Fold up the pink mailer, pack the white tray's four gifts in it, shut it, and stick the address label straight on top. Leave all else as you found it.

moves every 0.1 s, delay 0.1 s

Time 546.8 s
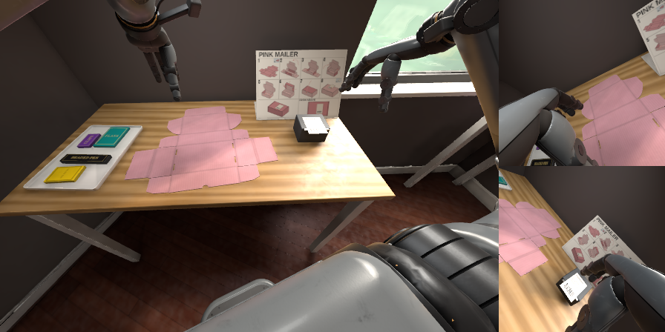C549 R570555353500600500461500592096t517487622i529606624m506607625r482607621e616568276 L449549358500600501538501408096t517513622i529394623m506393625r482393621e400526271 E478549

hold
E511498
E536493
E567486
E589481
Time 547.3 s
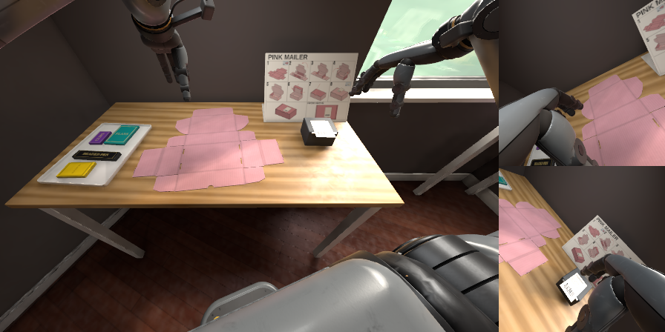C548 R575555350500600500465500594096t517487622i529606624m506607625r482607621e617568271 L455549360500600501534501406096t517513622i529394623m506393625r482393621e402526276 E480548

E591481
E571485
hold
hold
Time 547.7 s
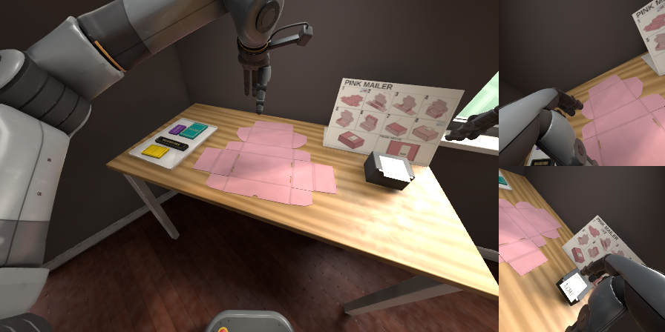C543 R614556311500600500504500600096t517487622i529606624m506607625r482607621e624570222 L507551366500600501496501400096t517513622i529394623m506393625r482393621e426527308 E503543

hold
hold
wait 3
R500499500 L500499500
R500496500e500496500 L500496500e500496500
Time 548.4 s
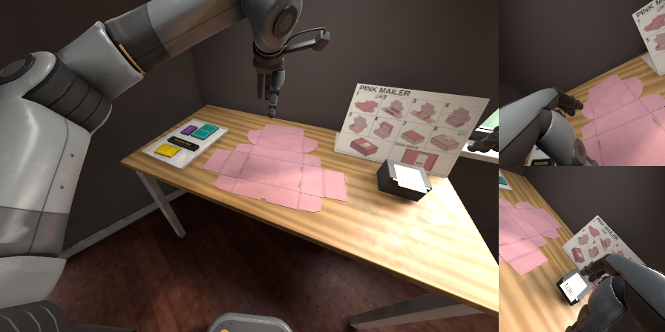C543 R617557306500600500507500600096t517487622i529606624m506607625r482607621e624570217 L512551365500600501492501400096t517513622i529394623m506393625r482393621e429528310 E505543

R500491500e500491500 L500491500e500491500
R500487500e500487500 L500487500e500487500
R499483499e500483500 L499483499e500483500
R499479499e500480500 L500479499e500480500
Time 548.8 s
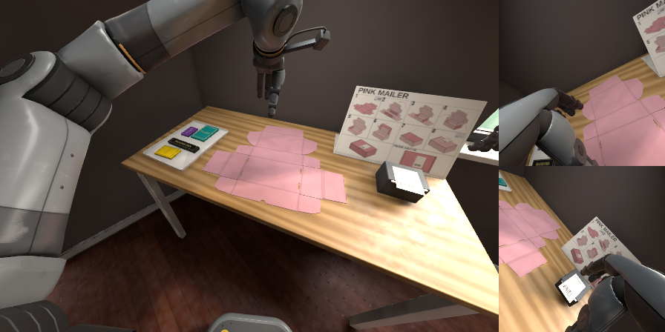C543 R618556306500600500507500600096t517487622i529606624m506607625r482607621e624570217 L513551366500600501492501400096t517513622i529394623m506393625r482393621e429527310 E505543

R500476500e500477501 L500475500e501478500
R500474500e501475502 L500474500e501477500
R500475500e501476501 L500475500e500477499
R500479500e500479500 L500479500e500479500
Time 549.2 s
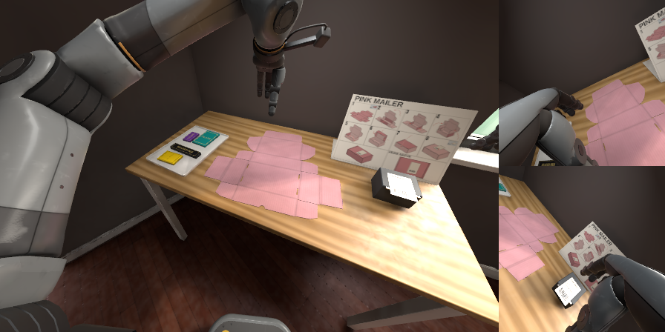C543 R618555306500600500507500600096t517487622i529606624m506607625r482607621e624568217 L512550366500600501492501400096t517513622i529394623m506393625r482393621e430526310 E505543

R500479500e500480500 L499479500e500479500
R500480500e500480500 L500480500e500479500
R500480500e500480500 L500480500e500479500
R500479499e500479500 L500479499e500479500
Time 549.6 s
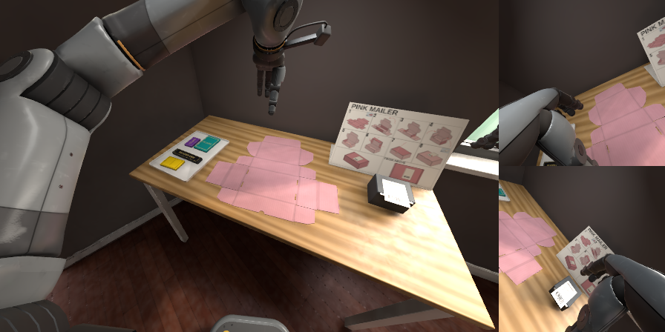C543 R618555306500600500507500600096t517487622i529606624m506607625r482607621e624569217 L512549366500600501492501400096t517513622i529394623m506393625r482393621e430527310 E505543

R500479499e500479500 L500479499e500480500
R499480500e500480500 L500480500e500480500
R499481500e500480500 L500481500e500480500
R500481500e500481500 L500481500e500480500
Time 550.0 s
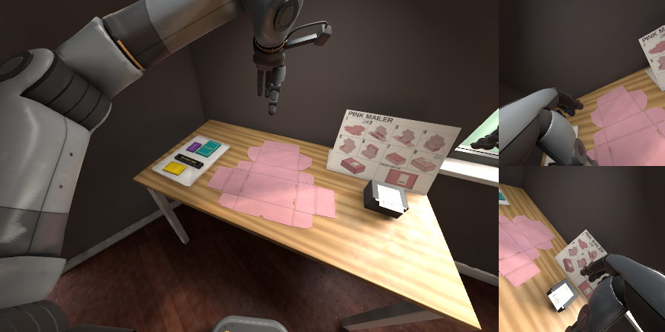C543 R617555306500600500507500600096t517487622i529606624m506607625r482607621e624569218 L513549365500600501492501400096t517513622i529394623m506393625r482393621e430527310 E505543

R500481500e500481500 L499481500e499481500
R500479500e500480500 L499479500e500480500
R500479500e500479500 L500479500e500480500
R500479500e500479500 L500478500e500479500
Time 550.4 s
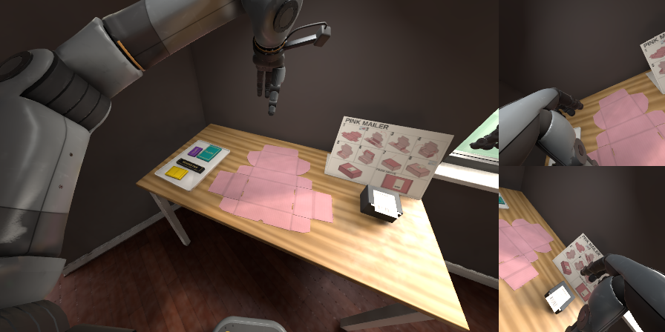C543 R617555306500600500507500600096t517487622i529606624m506607625r482607621e624568217 L512550365500600501492501400096t517513622i529394623m506393625r482393621e430526310 E505543

R500479500e500479500 L500479500e500479500
R500480500e500480500 L500480500e500480500
R500481499e500481500 L500481500e500481500
R499480499e500481500 L500481500e500481500
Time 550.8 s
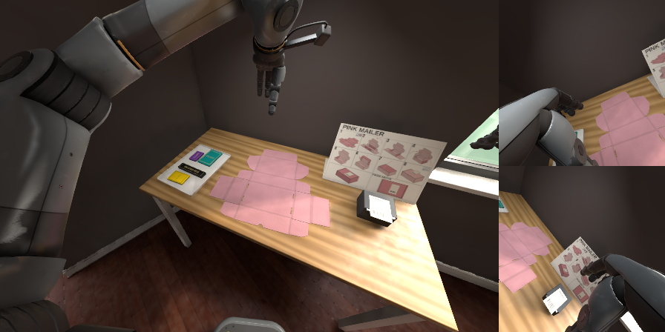C543 R618555306500600500507500600096t517487622i529606624m506607625r482607621e624569217 L512549366500600501492501400096t517513622i529394623m506393625r482393621e430527310 E505543

R499480500e500480500 L500481499e500480500
R500480500e500480500 L500480499e500480500
R500481500e500481500 L499480500e500480500
R500481500e500481500 L499480500e500481500
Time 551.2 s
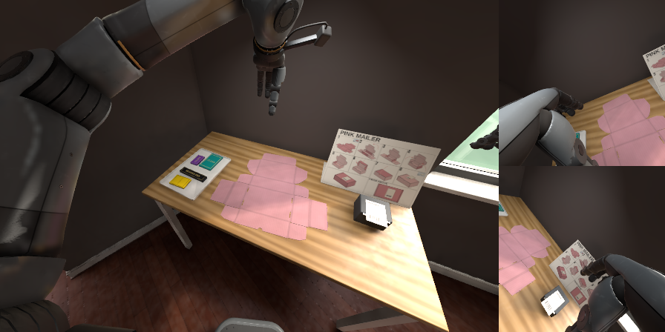C543 R617555306500600500507500600096t517487622i529606624m506607625r482607621e624569217 L513549365500600501492501400096t517513622i529394623m506393625r482393621e430527310 E505543

R500481500e500481500 L500481500e500481500
R500482500e500481499 L500482500e500481500
R500485500e499484499 L500485500e499483501
R500489500e499487498 L500489500e498486501
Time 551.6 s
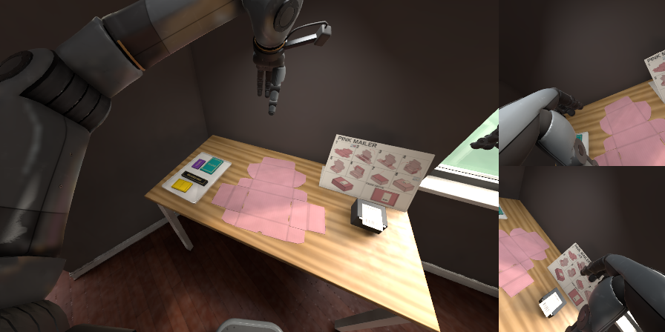C543 R618555306500600500507500600096t517487622i529606624m506607625r482607621e624568217 L512549365500600501492501400096t517513622i529394623m506393625r482393621e430526310 E505543

R499493500e499492498 L500493500e499491500
hold
R500498500
hold
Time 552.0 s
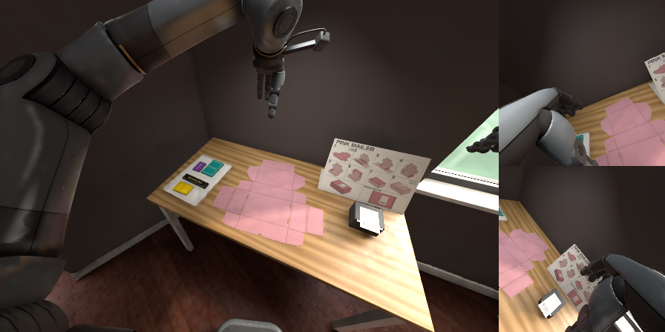C543 R617557306500600500507500600096t517487622i529606624m506607625r482607621e624570217 L513551365500600501492501400096t517513622i529394623m506393625r482393621e429528310 E505543

R500499500
hold
B500500502
B500500510
B500500524
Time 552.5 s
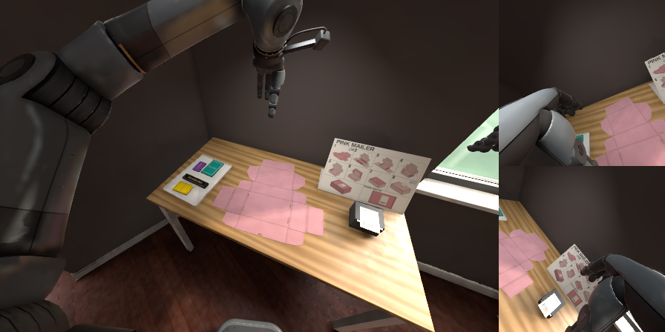C543 R617556306500600500507500600096t517487622i529606623m506607625r482607621e624570217 L512551365500600501492501400096t517513622i529394623m506393625r482393621e429527310 E505543

L498500501 B500500540
R497499502 L496500501 B500500553
B500500564
L496500501 B500500570
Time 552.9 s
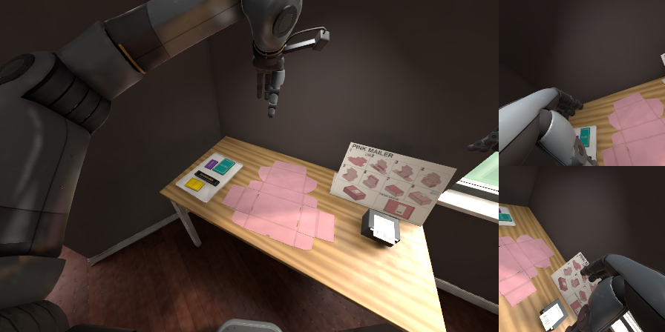C543 R617557306500600500507500600096t517487622i529606623m506607625r482607621e623570217 L512551366500600501492501400096t517513622i529394623m506393625r482393621e429527310 E505543

R498499500 B500500574
B500500575
B500500572
B500500565
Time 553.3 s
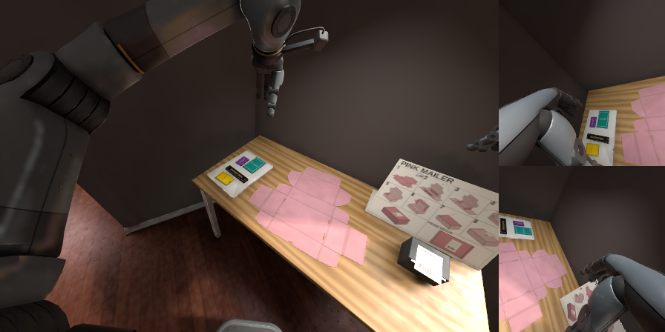C543 R617556306500600500507500600096t517487622i529606624m506607625r482607621e624569217 L512551366500600501492501400096t517513622i529394623m506393625r482393621e429528310 E505543

B500500556
B500500545
R501500499 L502499499 B500500531
R502500498 B500500516
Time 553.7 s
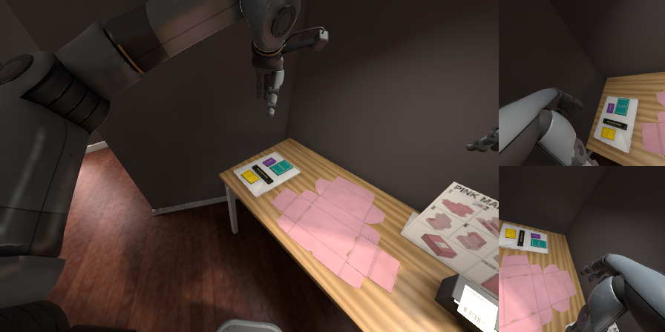C543 R617556306500600499507501600096t517487622i529606623m506607625r482607621e624569217 L512551366500600501492501400096t517513622i529394623m506393625r482393621e429528310 E505543

R503500497 L504499498 B504500503
L503500498 B513500498
R502501501 B526500498
B538500500
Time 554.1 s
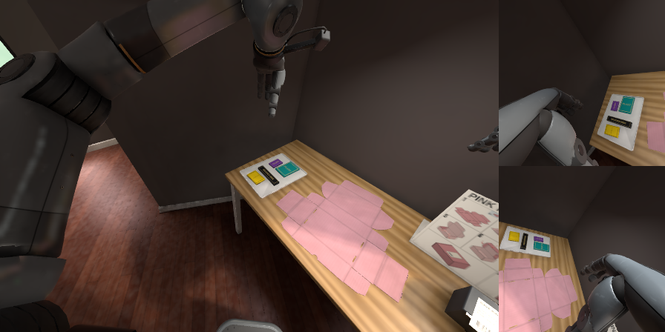C543 R617556306500600500507500600096t517487622i529606623m506607625r482607621e624570219 L513551366500600501492501400096t517513622i529394623m506393625r482393621e430528312 E505543

B548500501
B555500501
B559500500
B560500500
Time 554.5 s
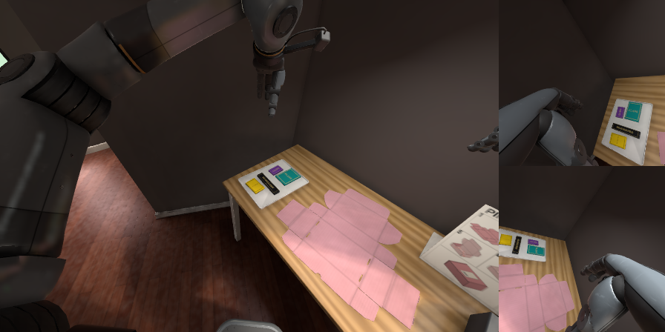C543 R618556306500600500507500600096t517487622i529606623m506607625r482607621e624570217 L512551365500600501492501400096t517513622i529394623m506393625r482393621e430527310 E505543

B558500500
B553500500
B545500500
L499499499 B534500500
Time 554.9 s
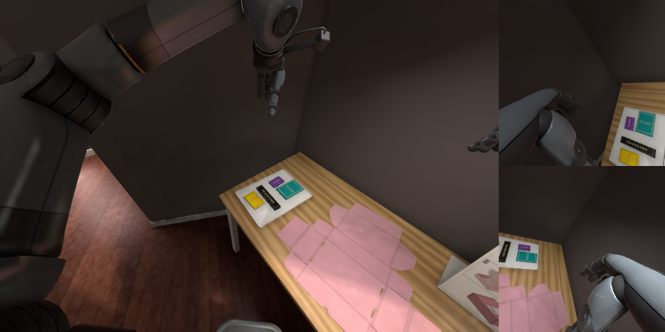C543 R617557306500600500507500600096t517487622i529606623m506607625r482607621e623570216 L512551365500600501492501400096t517513622i529394623m506393625r482393621e429527310 E505543

B522500500
B510500499
B501500494
B499500485
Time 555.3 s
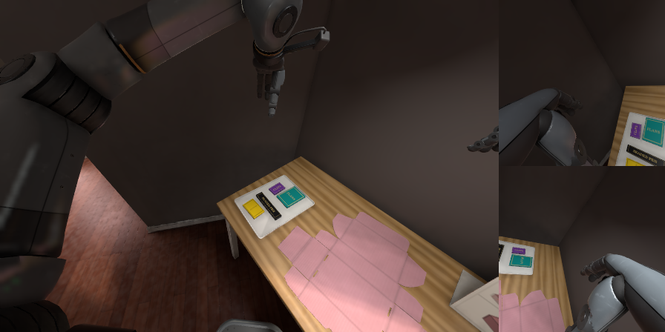C543 R617557306500600499507501600096t517487622i529606623m506607625r482607621e624570215 L512552365500600500492500400096t517513622i529394623m506393625r482393621e429527308 E505543

B499500473
L502501501 B500500462
R502502502 B500500452
B500500444
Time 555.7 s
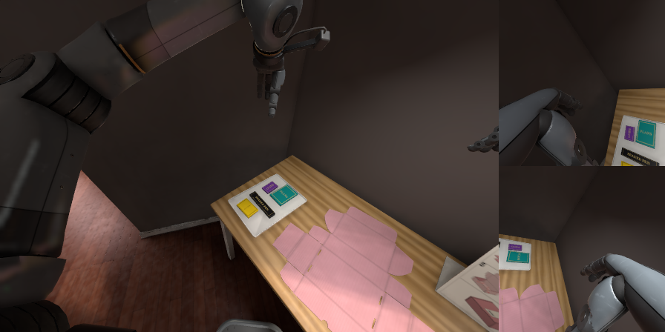C543 R618556306500600500507500600096t517487622i529606623m506607625r482607621e624570215 L513551366500600501492501400096t517513622i529394623m506393625r482393621e432528312 E505543

R502500498 B500500437
L501498496 B500500431
B500500426
R500499499 B500500422
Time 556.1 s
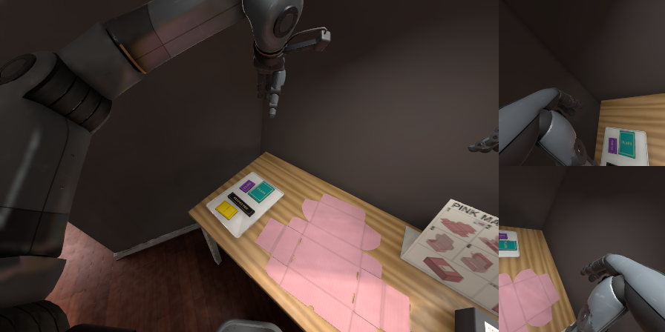C543 R618557306500600500507500600096t517487622i529606623m506607625r482607621e623570217 L513551365500600501492501400096t517513622i529394623m506393625r482393621e430527310 E505543

L500500501 B500500419
B500500418
B500500419
B500500421
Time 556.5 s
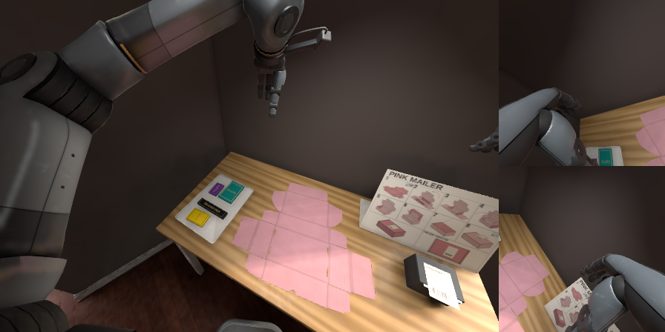C543 R618556306500600500507500600096t517487622i529606623m506607625r482607621e624570212 L513551365500600501492501400096t517513622i529394623m506393625r482393621e433527312 E505543

B500500425
B500500431
B500500438
B500500445
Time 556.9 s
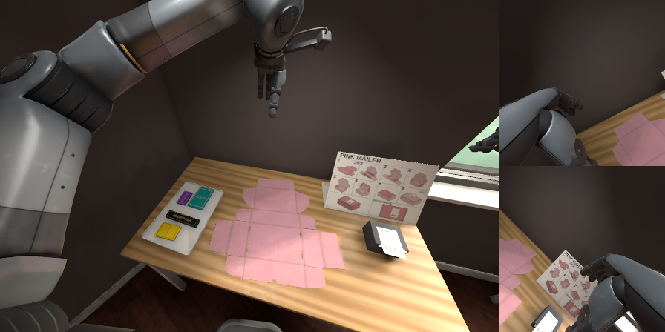C543 R618556306500600500507500600096t517487622i529606623m506607625r482607621e623570217 L513551365500600501492501400096t517513622i529394623m506393625r482393621e430527310 E505543

B500500454
R498500500 L498500500 B500500464
R498500501 B500500474
B500500485
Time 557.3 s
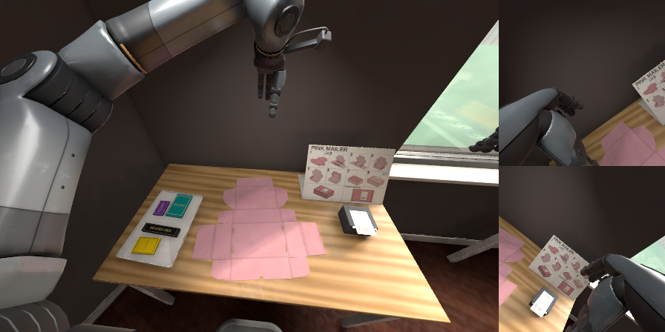C543 R618556306500600500507500600096t517487622i529606623m506607625r482607621e623570215 L513551365500600501492501400096t517513622i529394623m506393625r482393621e431527311 E505543

R498499502 L497500501
hold
hold
hold
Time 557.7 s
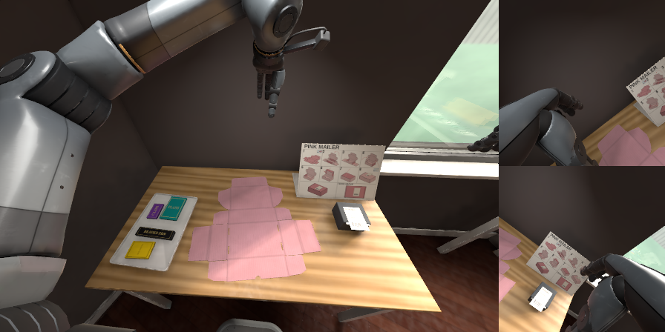C543 R617556306500600500507500600096t517487622i529606623m506607625r482607621e624570217 L512551366500600501492501400096t517513622i529394623m506393625r482393621e429527310 E505543

hold
hold
E499505
E497523
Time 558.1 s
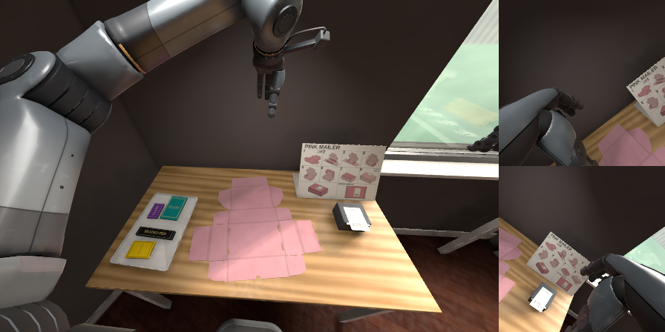C543 R617556306500600500507500600096t517487622i529606623m506607625r482607621e623570217 L512551365500600501492501400096t517513622i529394623m506393625r482393621e429527310 E505543

E494550
E492569
E492568
E495546
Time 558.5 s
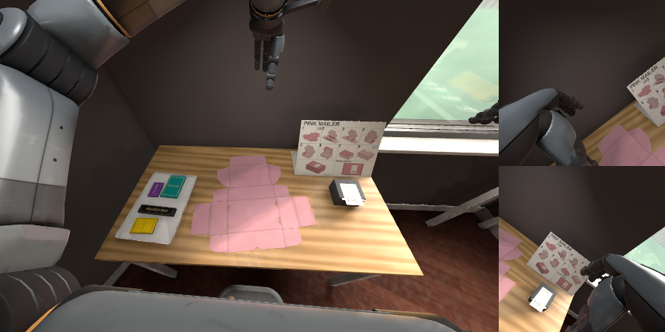C552 R616553310500600500505500600096t517487622i529606623m506607625r482607621e624567221 L510548367500600501494501400096t517513622i529394623m506393625r482393621e428524310 E504552

hold
hold
hold
hold
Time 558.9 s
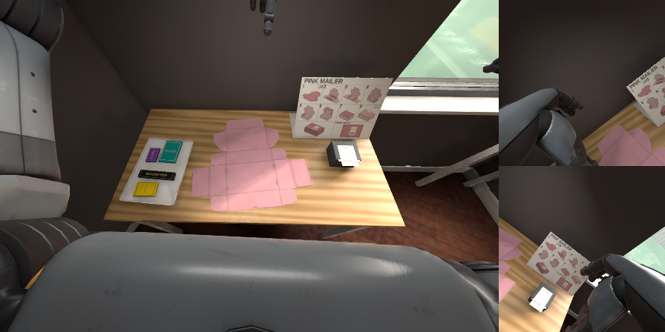C561 R614550314500600500503500600096t517487622i529606623m506607625r482607621e624564225 L507545369500600501496501400096t517513622i529394623m506393625r482393621e426521310 E503561

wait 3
L501502499499500499500
L504505498498500497500
L508510496495500493500
L512514493493500490500e498509503
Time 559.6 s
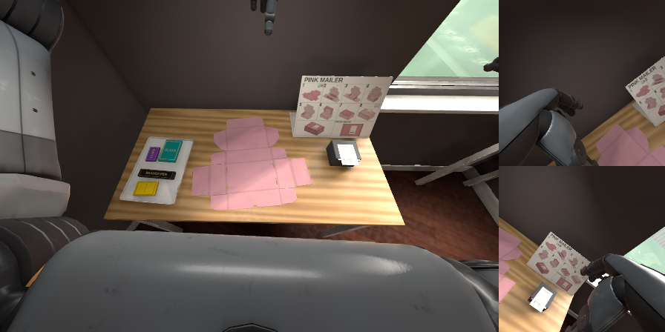C561 R614550314500600500503500600096t517487622i529606623m506607625r482607621e624564225 L508546369502600499496499400096t517513622i529394623m506393625r482393621e426522311 E503561

L516517489490499487500e497511503
L520520486487498483500e495516504
L523521484484497479500e493521504
L525520481480495476500e493524504
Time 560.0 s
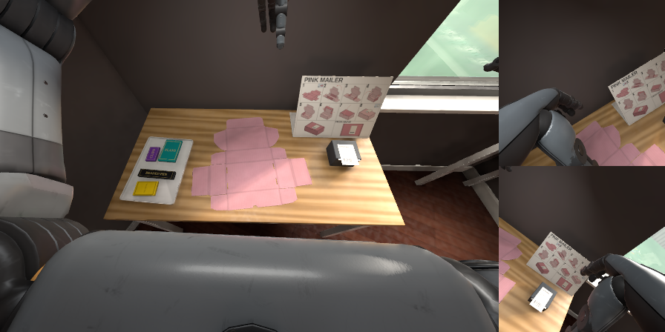C561 R614550314500600500503500600096t517487622i529606623m506607625r482607621e624564225 L515553364521597485496486401096t517513622i529394623m506393625r482393621e425527312 E503561

L526517480476492474500e492526503
L526513479472490472500e492530503
L525508480468487470500e489534501
L523503483463484468500e488538499
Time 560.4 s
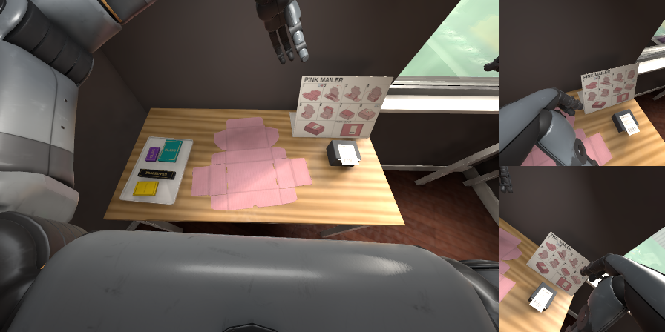C561 R614550314500600500503500600096t517487622i529606623m506607625r482607621e624563225 L528560354556572460495455411096t517513622i529394623m506393625r482393621e422538313 E503561

L518497490458481468500e489541497
L511493500453479468500e486541493
L503492512449476468500e487543491
L494495524444474469500e486545487
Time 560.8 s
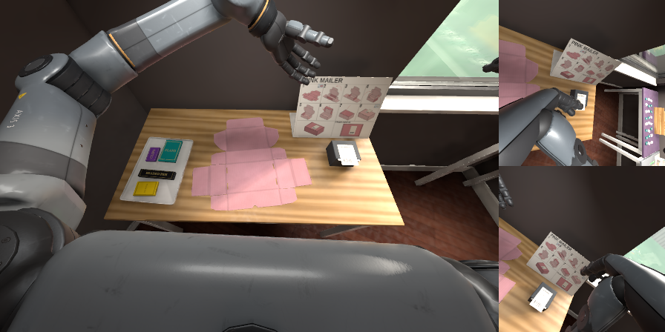C561 R614551314500600500503500600096t517487622i529606623m506607625r482607621e624564225 L537558349586519453486420442096t517513622i529394623m506393625r482393621e417555312 E503561

L484502536438473469500e486546483
L472516546434472470500e485545479
L462534552431472471500e485545475
L453553553428472472500e486544472
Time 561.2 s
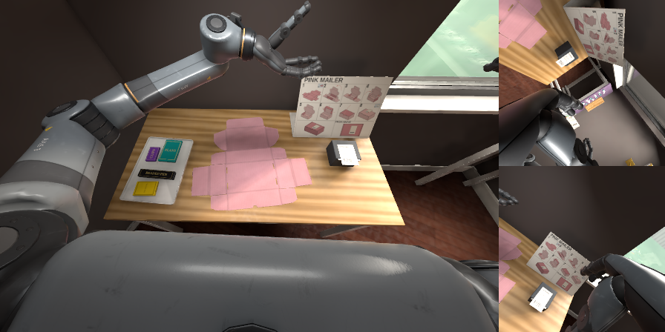C561 R614550314500600500503500600096t517487622i529606623m506607625r482607621e624564225 L533555363589455503455411509096t517513622i529394623m506393625r482393621e411573306 E503561

L447576548425472472500e487543468
L444595537424472473500e488541464
L444610524423471473500e491538463
L453603518431469476500
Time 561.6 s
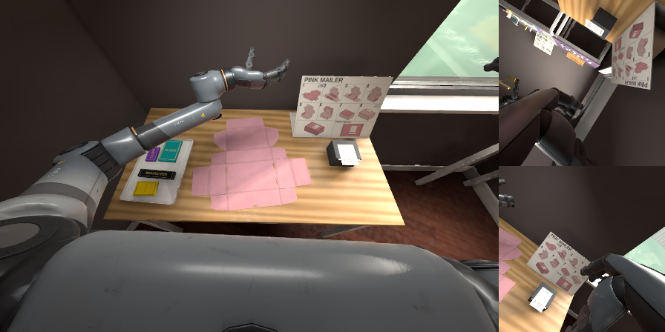C561 R614550314500600500503500600096t517487622i529606623m506607625r482607621e624564225 L509587389548483586412487546096t517513622i529394623m506393625r482393621e405590293 E503561

L469579520445469484500
L483558521455471490500e525518500
L489549515459473494500e529515504
L488546505462476496500e527512503
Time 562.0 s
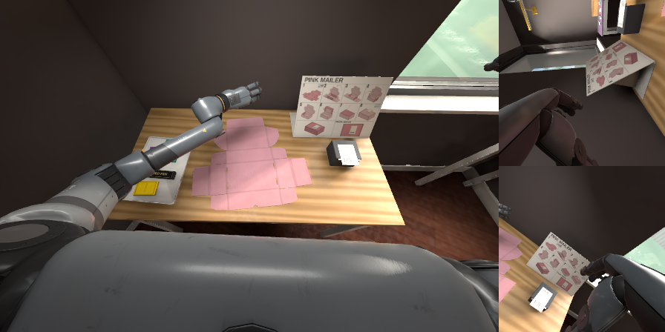C561 R614550314500600500503500600096t517487622i529606623m506607625r482607621e624563225 L493624398513553584406534493096t517513622i529394623m506393625r482393621e410600287 E503561

L481541498465478498500e524510502
L474537491467483500500e519509500
L469532484470489502500e514509497
L463528478474496503500e508509493
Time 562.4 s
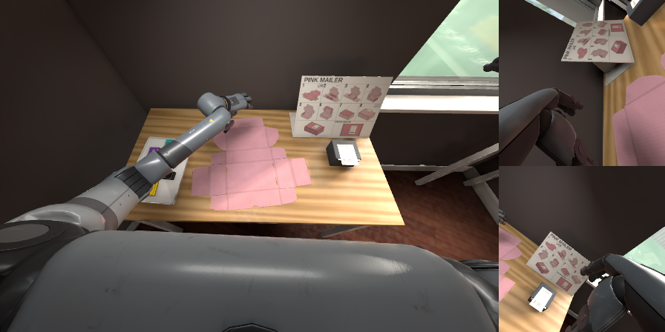C561 R614550314500600500503500600096t517487622i529606623m506607625r482607621e624564225 L484644397494589546417521449096t517513622i529394623m506393625r482393621e419605288 E503561

L458523475478504504500e502508491
L459518472482509502500e498507490
L464513471485512500500e497506490
L469509471488514497500e498505491
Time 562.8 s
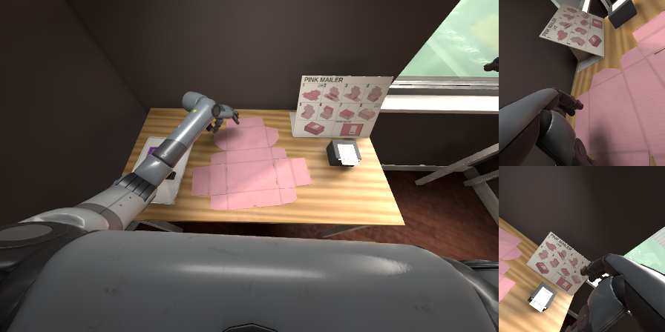C561 R614550314500600500503500600096t517487622i529606623m506607625r482607621e624563225 L467655385491598515415500448096t517513622i529394623m506393625r482393621e421608284 E503561

L474506472490514495500e498505491
L479503475493513495500e498504492
L482501478495512494500e498503494
L486500482496510494500e499502496
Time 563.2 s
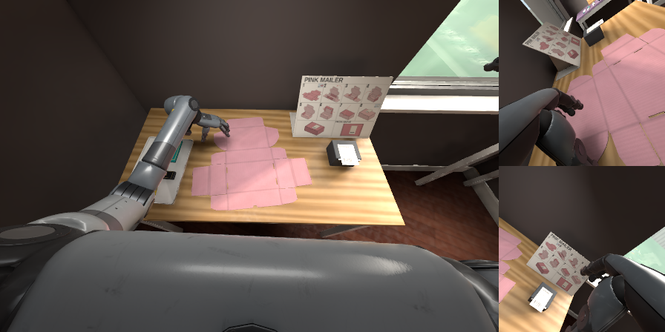C561 R614550314500600500503500600096t517487622i529606623m506607625r482607621e624564225 L456658373499600501406499466096t517513622i529394623m506393625r482393621e420611279 E503561

L489500485497509495500e499502497
L491499489498507496500e499501498
L494499493499504497500e499501498
L497500496500502498500
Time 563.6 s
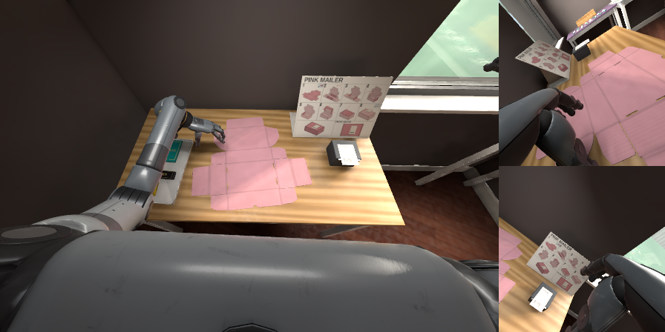C561 R614550314500600500503500600096t517487622i529606623m506607625r482607621e624564225 L451658366506600497402506479096t517513622i529394623m506393625r482393621e419612277 E503561

hold
hold
hold
Lm500503500
Lm500519498r501513502
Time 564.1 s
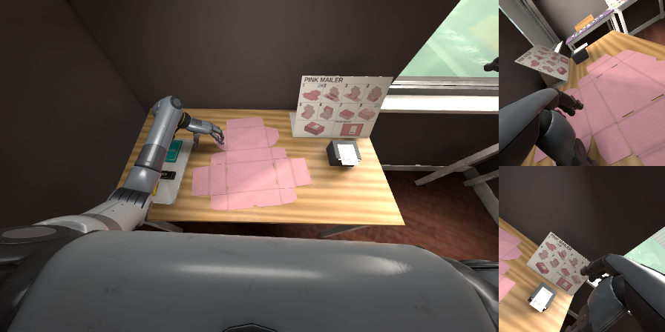C561 R614550314500600500503500600096t517487622i529606623m506607625r482607621e624564225 L451658365508600496402507481096t517513622i529394623m506393625r482393621e419612277 E503561

Lm500547484r503539495
Li500501500m500555461r505560469
Lm500538456r503548450
Lm500515469r501524458
